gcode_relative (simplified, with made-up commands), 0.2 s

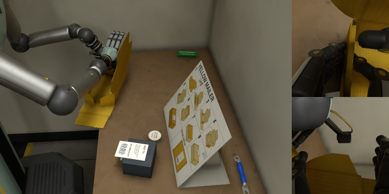R 574 196 179, 47 87 -16, 8 13 99, 126, tips 0 -75 145, 23 74 147, 0 75 146, -23 74 147. L 562 222 45, 58 -18 -79, -33 -94 -3, 3, tips 0 24 143, 23 4 145, 0 3 145, -23 3 144. Base. Camera 486 -1057 942, 13 74 -66, 98 -19 -2

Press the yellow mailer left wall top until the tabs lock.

T1 G91 G1 X6.8 Y17.1 Z-8.0 A-0.1 B-0.7 C0.2 S126.1
T2 G91 G1 X0.0 Y0.0 Z0.0 A0.0 B0.0 C0.0 S0.0
